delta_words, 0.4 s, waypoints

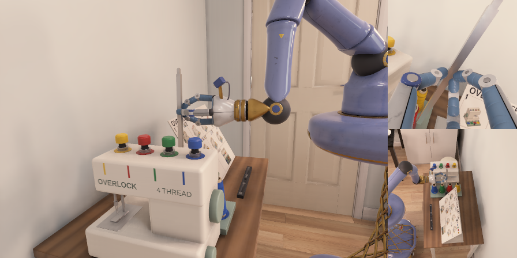R -34 104 679, -96 1 27, 27 5 96, 6, tips 0 -17 147, 7 6 143, -4 6 145. Base. Camera 414, -1 23 97, 100 4 0

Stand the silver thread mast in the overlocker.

R left 3 down 62 near 4 tipaway 2 ccw 1 close 6t500516492i489492492m512487490 B500500500
